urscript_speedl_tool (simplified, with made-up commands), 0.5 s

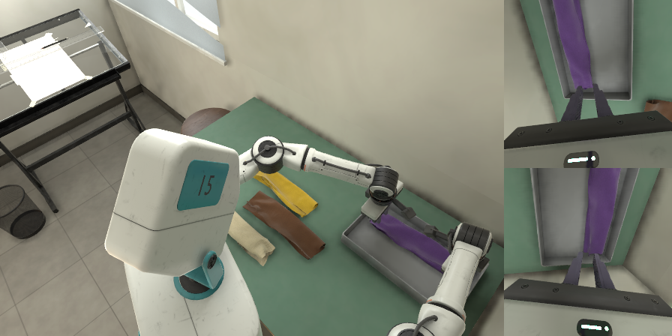R 517 914 373, 33 93 13, 69 -33 64, 26. L 341 908 553, 23 95 20, -70 31 -65, 26. Base. Camera 1025, -6 76 65, 100 7 0

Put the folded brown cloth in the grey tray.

right: speedl(in_tool([-0.011, 0.058, 0.112, -0.32, 0.00, 0.05]), a=5)
right: rq_move(240)
left: speedl(in_tool([-0.010, -0.009, 0.031, -0.08, 0.23, 0.00]), a=5)
left: rq_move(204)
set_base([0.000, 0.000, 0.000])
